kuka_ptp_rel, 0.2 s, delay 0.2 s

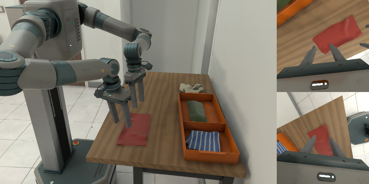R joints 72 74 -91 130 68 -71 -1, 460 -368 92, 16 7 -98, -86 50 -10, 62. L joints 72 -5 -88 91 -114 92 75, 503 -187 95, 10 -5 -99, -35 -94 2, 62. Torso joints 772. Base. Camera 639 -1117 625, -13 88 -45, 99 14 -1

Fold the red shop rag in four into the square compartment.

R: PTP_REL {A1 0.27, A2 -0.93, A3 0.44, A4 -1.44, A5 1.84, A6 -1.20, A7 2.55}
R: GRIP(68.4)
L: PTP_REL {A1 -0.35, A2 -0.55, A3 1.61, A4 -3.19, A5 1.36, A6 0.80, A7 4.11}
L: GRIP(68.3)
